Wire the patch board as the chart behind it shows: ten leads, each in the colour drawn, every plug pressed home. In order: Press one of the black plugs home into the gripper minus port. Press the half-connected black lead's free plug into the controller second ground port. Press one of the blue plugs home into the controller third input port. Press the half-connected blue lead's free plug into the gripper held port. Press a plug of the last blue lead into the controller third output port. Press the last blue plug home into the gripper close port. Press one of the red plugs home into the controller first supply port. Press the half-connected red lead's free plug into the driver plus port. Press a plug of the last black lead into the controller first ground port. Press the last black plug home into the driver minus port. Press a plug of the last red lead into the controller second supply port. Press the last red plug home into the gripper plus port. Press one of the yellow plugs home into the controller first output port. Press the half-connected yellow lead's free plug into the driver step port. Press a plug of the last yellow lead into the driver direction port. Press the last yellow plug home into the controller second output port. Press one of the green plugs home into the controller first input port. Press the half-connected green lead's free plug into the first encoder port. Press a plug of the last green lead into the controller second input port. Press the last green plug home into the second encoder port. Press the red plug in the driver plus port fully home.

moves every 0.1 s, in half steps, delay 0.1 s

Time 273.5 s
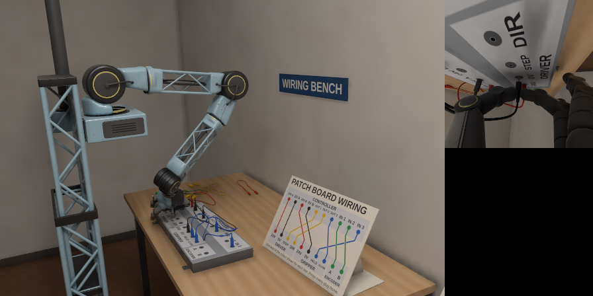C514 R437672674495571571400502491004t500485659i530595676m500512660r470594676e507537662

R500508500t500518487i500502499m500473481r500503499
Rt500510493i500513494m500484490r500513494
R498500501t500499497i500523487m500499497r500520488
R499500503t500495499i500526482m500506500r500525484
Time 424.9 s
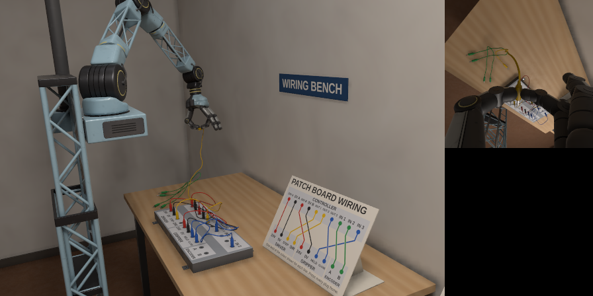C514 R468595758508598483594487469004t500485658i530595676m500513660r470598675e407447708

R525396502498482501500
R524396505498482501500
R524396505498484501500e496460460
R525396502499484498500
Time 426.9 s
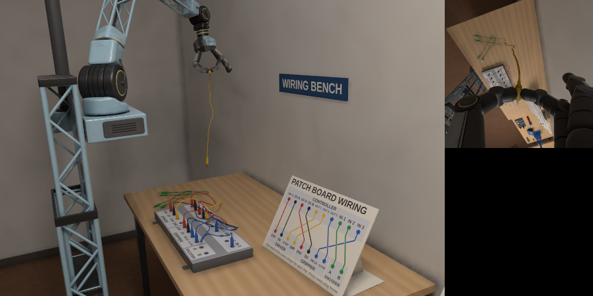C514 R484526760513598487599487505004t500485658i530595676m500513660r470598675e409423681

hold
hold
hold
hold
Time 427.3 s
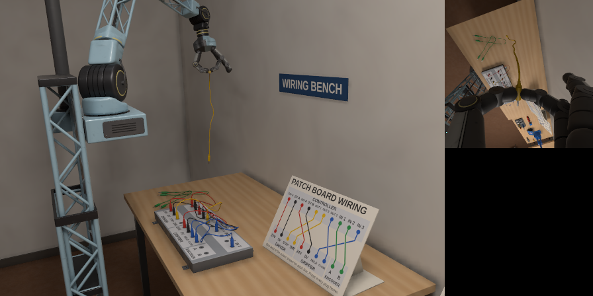C514 R484526760513598487599487505004t500485658i530595676m500513660r470598675e409423681

hold
hold
hold
hold
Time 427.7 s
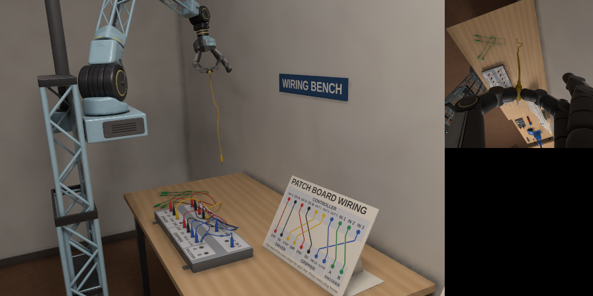C514 R484526760513598487599487505004t500485658i530595676m500513660r470598675e409423681

hold
hold
hold
hold
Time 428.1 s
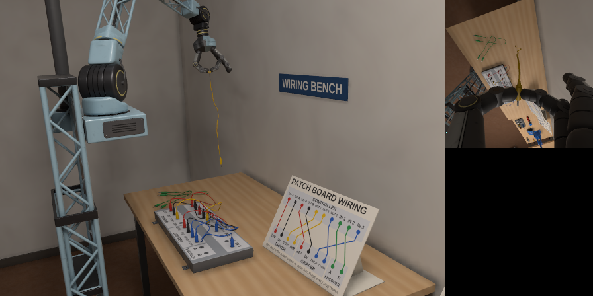C514 R484526760513598487599487505004t500485658i530595676m500513660r470598675e409423681

hold
hold
hold
hold
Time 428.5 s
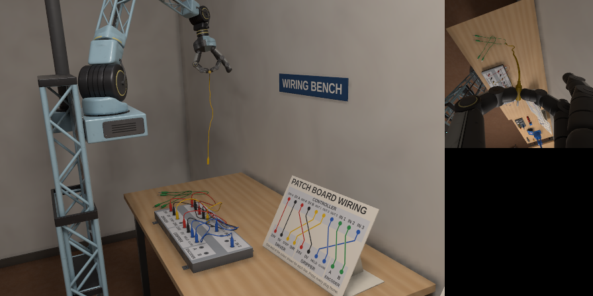C514 R484526760513598487599487505004t500485658i530595676m500513660r470598675e409423681

hold
hold
hold
hold
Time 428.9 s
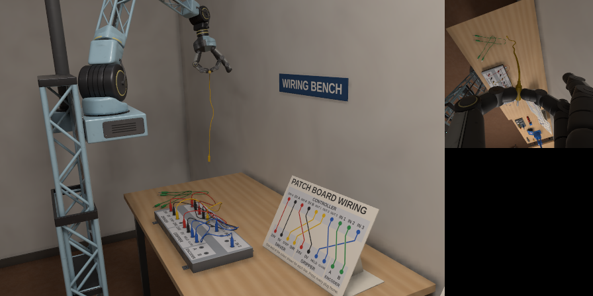C514 R484526760513598487599487505004t500485658i530595676m500513660r470598675e409423681

hold
hold
hold
hold
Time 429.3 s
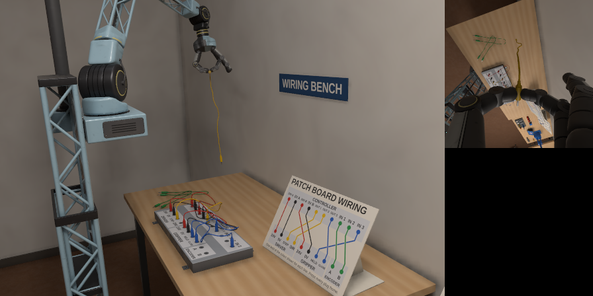C514 R484526760513598487599487505004t500485658i530595676m500513660r470598675e409423681

hold
hold
hold
hold
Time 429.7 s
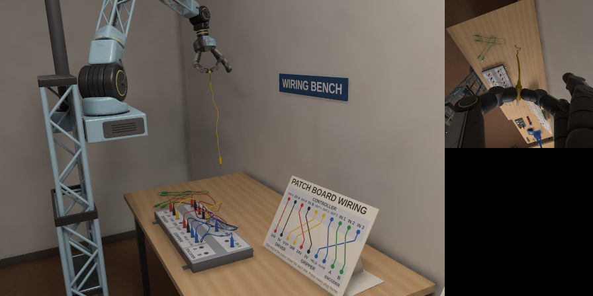C514 R484526760513598487599487505004t500485658i530595676m500513660r470598675e409423681

hold
hold
hold
R502502499502498499500
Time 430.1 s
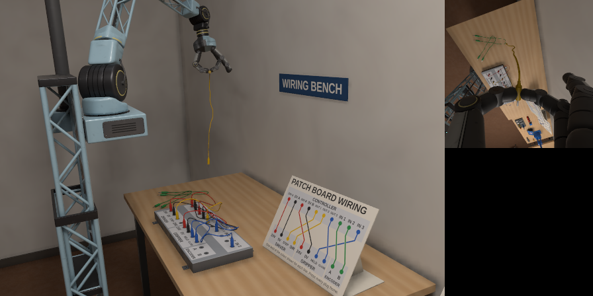C514 R484526760513598487599487505004t500485658i530595676m500513660r470598675e409423681

R512512503502496499500
R528526510500492500500
R551548517500488500500t500505497m500489493
R568568521500484500500
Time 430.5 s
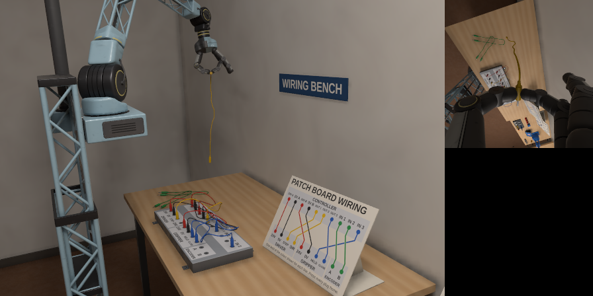C514 R486529760514598488599487508004t500485658i530595676m500513660r470598675e410424683

R578584519500482500500
R580596509501480497500
R566606491503484497500e538542533
R546612469502488499500e529530522
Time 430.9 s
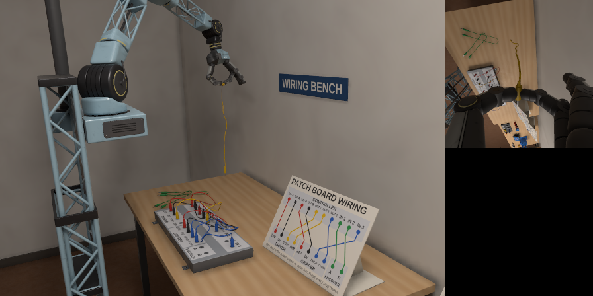C514 R502546764516598489597487520004t500485658i530595676m500512659r470598675e421434692

R534606444502492499500
R535598424502494499500
R536588408502496499500
R538580403502496499500
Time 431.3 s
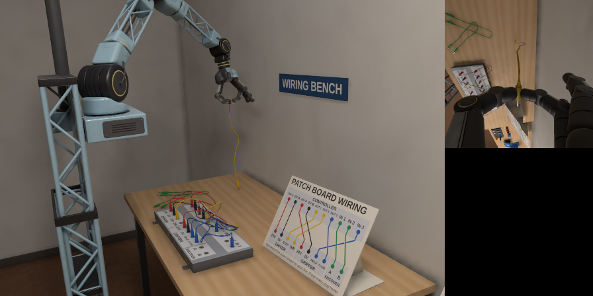C514 R512571752517598490595487527004t500485658i530595676m500512659r470598675e430439694

R538576403
R540576402502498499500
R539576400
R540576402500498500500
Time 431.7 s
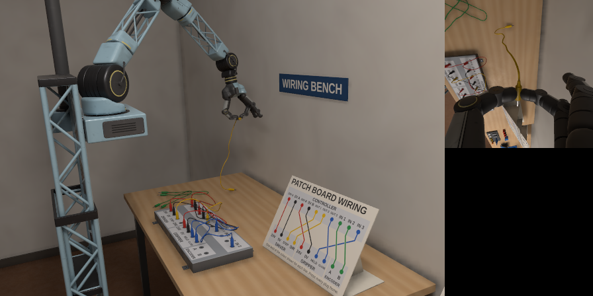C514 R519585734517598491595486529004t500485658i530595676m500512659r470598675e437440692

R537580405500498500500
R537586410500498500500
R534592413500496500500
R534594418502496499500
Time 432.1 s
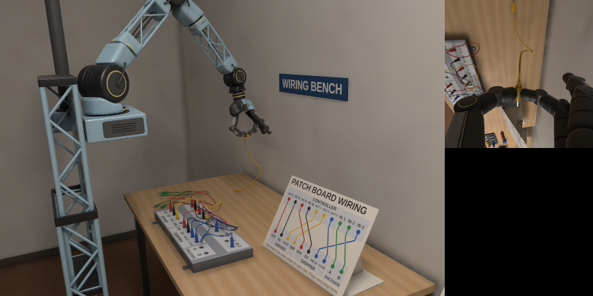C514 R527603714517598491594486530004t500485658i530595676m500512659r470598675e450445689

R533596420502496499500
R531598421502494499500
R529600422
R528602425500496500500
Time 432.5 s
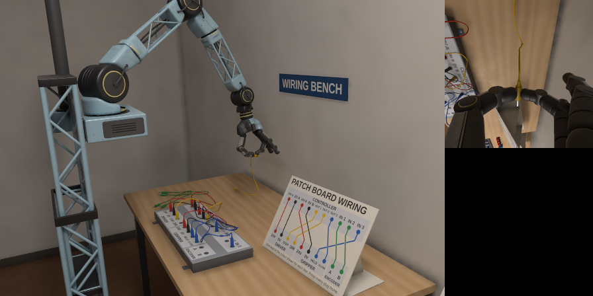C514 R534623697518598492593486534004t500485658i530595676m500512659r470598675e467456686

R527606432500496500500
R527608436502496499500
R523612442
R519614448
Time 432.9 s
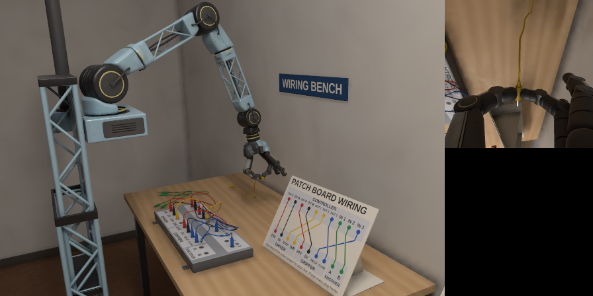C514 R539646682518598492592486537004t500485658i530595676m500512659r470598675e483472681

R515610459
R512598468
R508580479
R506562484
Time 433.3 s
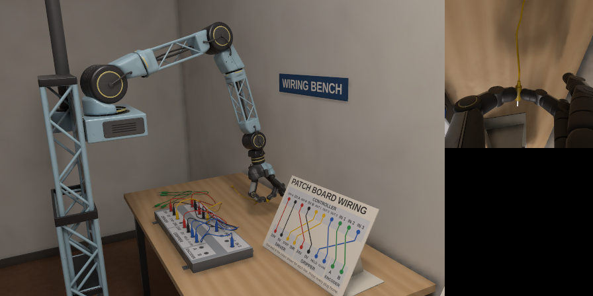C514 R543669673517598493592486537004t500485658i530595676m500512659r470598675e495492677

R502542490
R502526495
R501510497
hold
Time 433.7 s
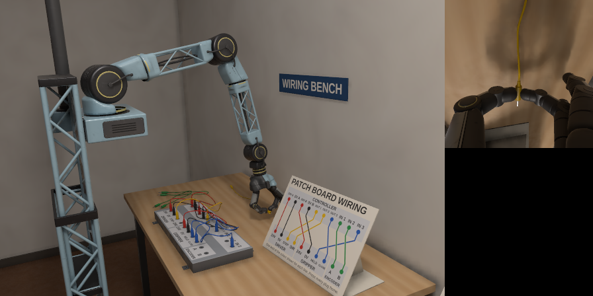C514 R544679670518598493592486537004t500485658i530595676m500512659r470598675e498502676

hold
hold
R500504500
R500508500
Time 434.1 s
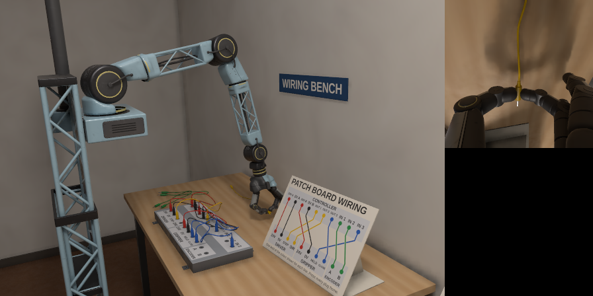C514 R544679670518598493592486537004t500485658i530595676m500512659r470598675e498502676

R499510498
R500510500
R500512500
R500512500
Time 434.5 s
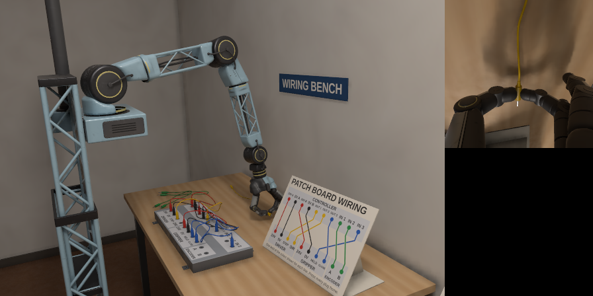C514 R544682670518598493592486537004t500485658i530595676m500512659r470598675e498503676

R500512500
R500510500
R499512498
R499512498
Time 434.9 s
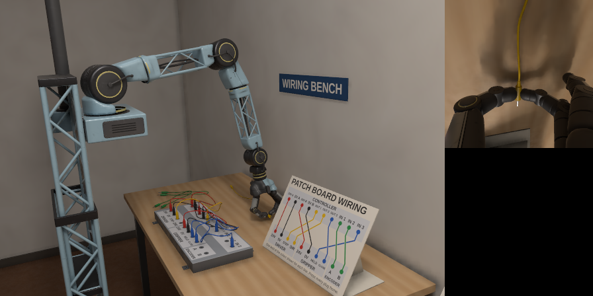C514 R544684670518598493592486537004t500485658i530595676m500512659r470598675e499506676

R499512498
R500510500
R500510500
R501510502
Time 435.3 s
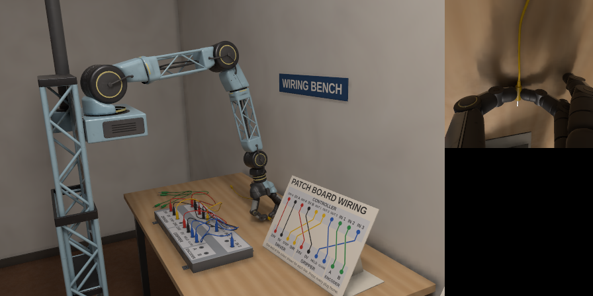C514 R544687670518598493592486537004t500485658i530595676m500512659r470598675e499509676

R500512500
R498512501
R500498500
hold
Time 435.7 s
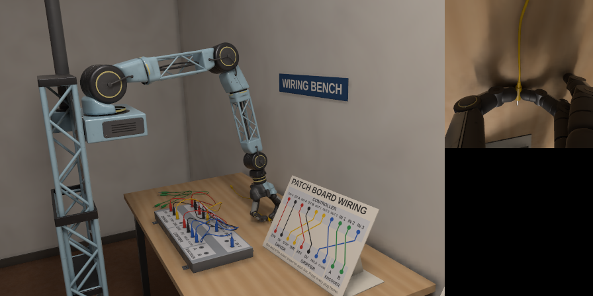C514 R544688670519598494592485537004t500485658i530596676m500512659r470598675e499510676

R500500500
hold
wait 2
R499498498
Rt500504498m500492496
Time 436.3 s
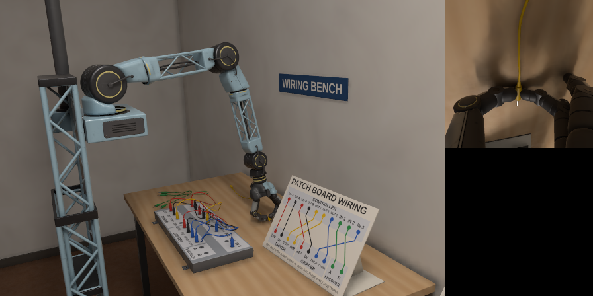C514 R544688670518598493592485537004t500484658i530595676m500512659r470598675e499510676

R500498500t500501499i500499500m500497498
Rt500499500i500501500m500501500
Ri500501500
Rt500499500m500501500
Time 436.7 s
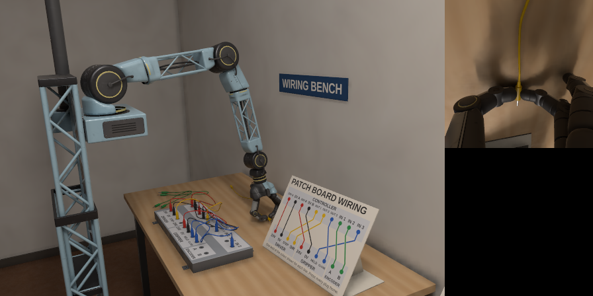C514 R544687670518598493592485537005t500484658i530595676m500513659r470598675e499509676

Rt500497500i500509495m500504500r500509495
Rt500496500i500517490m500505501r500515491
Rt500496500i500517490r500515490
Ri500516489r500513491
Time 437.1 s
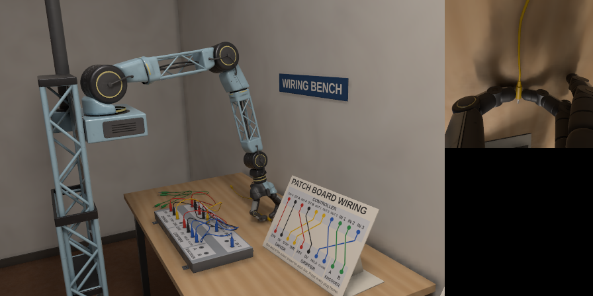C514 R544687670518598493592486537012t500481658i530608669m500517660r470609670e499509676

Ri500513491r500513490
R499498498i500510492r500510492
R499488498
R500476500
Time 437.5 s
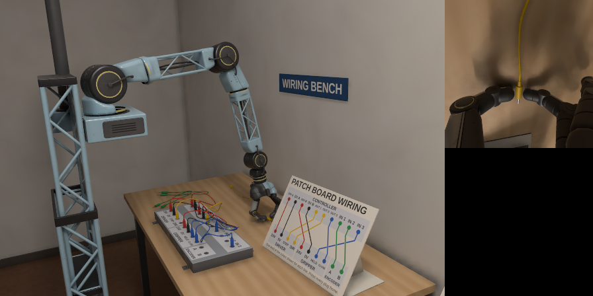C514 R544687670518598493592486537015t500479658i530623659m500518660r470623659e499508676

R501466502r500502498
R500466500
R499478498
Rr500503497
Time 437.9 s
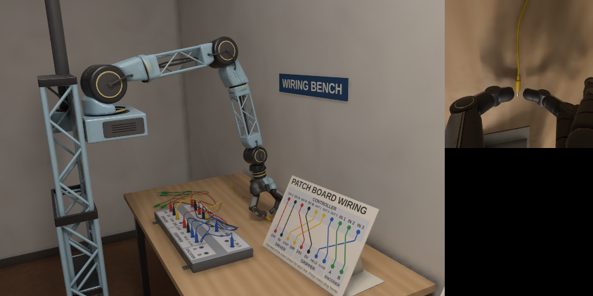C514 R544681670518598493592485537015t500479658i530624657m500518660r470622659e498502676

R500500500
hold
R500498500
R500480500500506500500
R500460500503512501500
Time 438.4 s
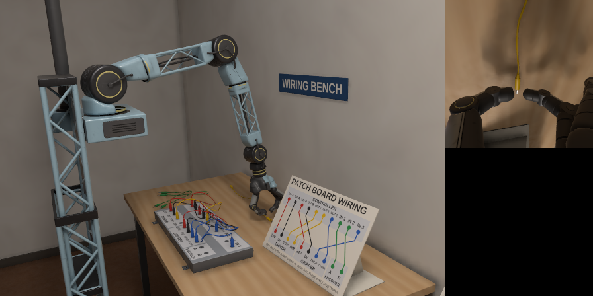C514 R544680670518598493592486537015t500479658i530624657m500518660r470622659e498502676

R501440502508528503500
R500434500514542503500
R502448499519556503500
R500468500520564502500
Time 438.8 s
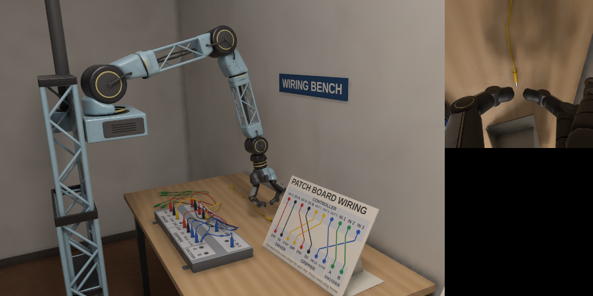C514 R544669670516599495597485518015t500479658i530624657m500518660r470622659e498492671

R500482500522568499500
R498486501521568498500
R496488502521566493500
R498490501519566489500
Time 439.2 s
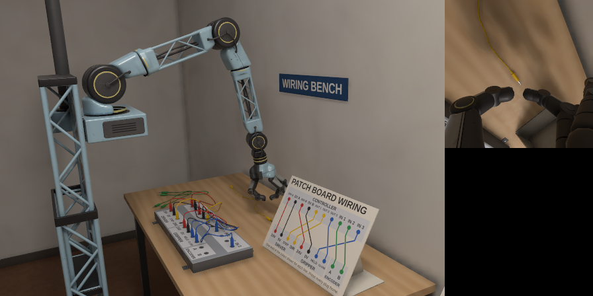C514 R544664671517598503591485462015t500479658i530624657m500518660r470622659e502485660

R498494501519568488500
R496496502516568487500
R496498502514566483500
R495500504512566482500
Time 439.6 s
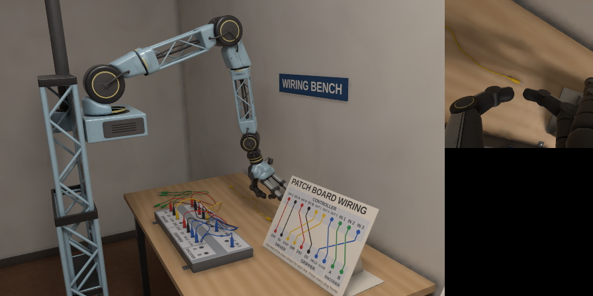C514 R544662671527596505565486425015t500479658i530624657m500518660r470622659e503484655

R494502502509568481500
R495502504506568478500
R498502505503566477500
R499504507499566477500
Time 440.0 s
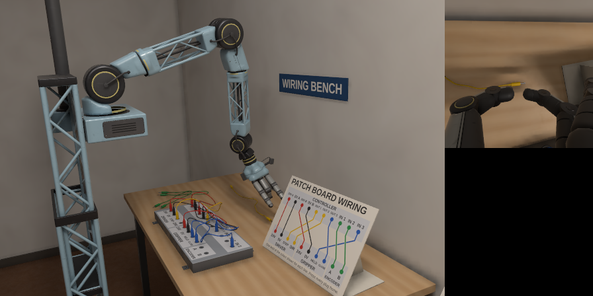C514 R543662671540591494518486403015t500479658i530624657m500518660r470622659e504486657

R501506506497568477500
R499508507495568478500
R499510507490566478500
R501512508488564481500
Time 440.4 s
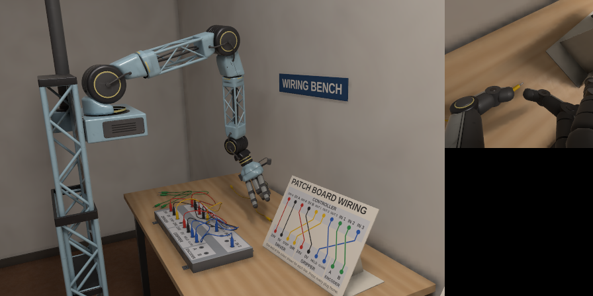C514 R543663672546584472467487406015t500479658i530624657m500518660r470622659e500493668

R502518510486566482500
R501522508484566483500
R501534506484560487500
R502544506485552491500
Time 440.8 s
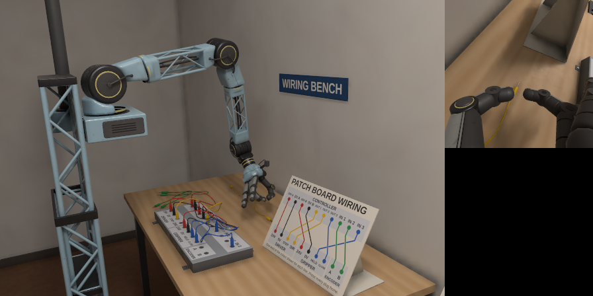C514 R543666673536575444426487434015t500479658i530624657m500518660r470622659e499507676

R502556504489538494500
R501562502492522497500
R500550500497510497500
R500532500499504498500
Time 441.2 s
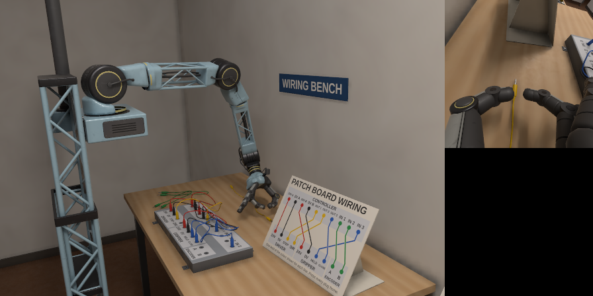C514 R543677673520569430409485460015t500479658i530624657m500518660r470622659e500528677

R503514501499502498500
hold
hold
hold
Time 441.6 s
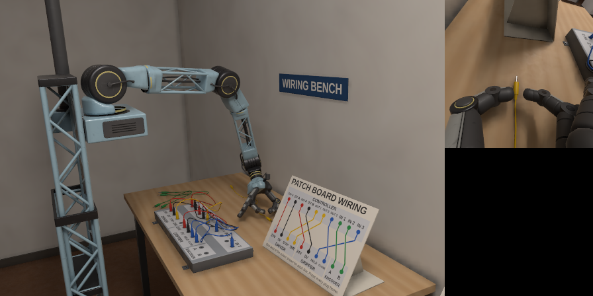C514 R543682673518568429408486463015t500479658i530624657m500518660r470622659e499534677

hold
R501500497
R504502494500498500500
R505502491
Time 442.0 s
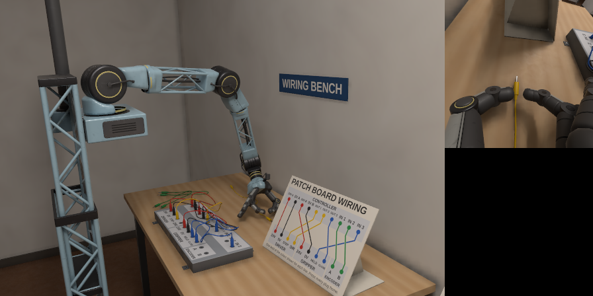C514 R543682673519568429408486463015t500479658i530624657m500518660r470622659e499534677

R505504491
R505506491
R502510495
R501510497
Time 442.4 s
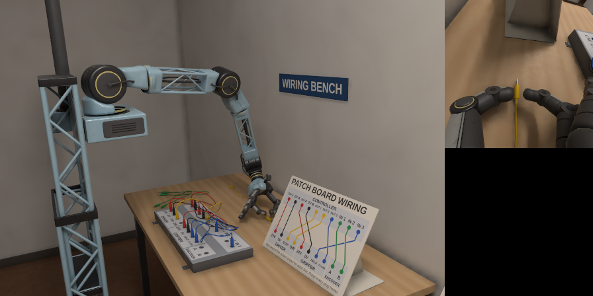C514 R544683671519568429409486462015t500479658i530624657m500518660r470622659e500534677

R500510500
R500510500
R500512500
R500512500
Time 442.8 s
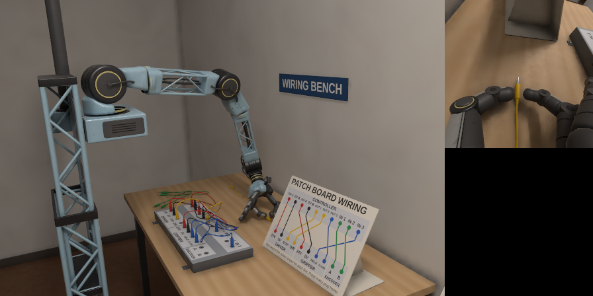C514 R544685671519568429409486462015t500479658i530624657m500518660r470622659e500537676

R500512500
R500512500
R500510500
R500500500
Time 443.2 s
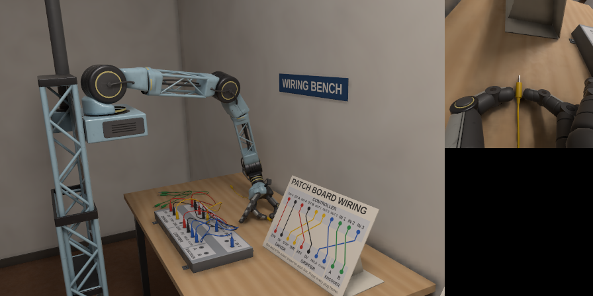C514 R545687671519568429408486462014t500480657i530624657m500518660r470622659e499539676

hold
hold
hold
hold
hold
